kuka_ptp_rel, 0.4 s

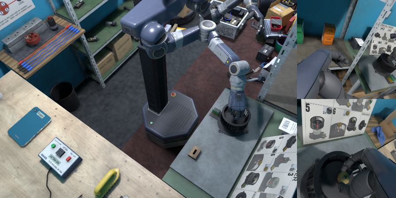R joints -56 83 88 86 -103 -59 34, 558 -203 1025, 0 0 -100, 53 -85 0, 22, tips 15 29 124, 24 66 125, 6 67 126, -10 40 65, -21 39 59. L joints 78 43 -40 112 93 -94 32, 404 247 1156, -2 -82 -57, -100 2 1, 80, tips 15 1 125, 24 -94 125, 6 -94 125, -10 -40 66, -21 -39 59. Torso joints 639. Base. Camera 635 -886 2060, -40 41 -82, 80 59 -10

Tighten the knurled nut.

R: PTP_REL {A1 0.79, A2 -0.99, A3 -1.21, A4 -2.49, A5 -2.53, A6 -3.35, A7 7.40}
R: GRIP(3.6)
R: SET_thumb({thumb_x 2.2, thumb_y 21.3, thumb_z -9.5})
R: SET_index({index_x -1.1, index_y -14.6, index_z -4.2})
R: SET_middle({middle_x -1.1, middle_y -13.7, middle_z -5.3})
R: SET_ring({ring_x 0.1, ring_y 0.2, ring_z -4.6})
R: SET_little({little_x 0.9, little_y 0.5, little_z -2.4})
L: PTP_REL {A1 0.03, A2 -0.08, A3 -0.03, A4 0.04, A5 -0.04, A6 0.00, A7 -0.04}
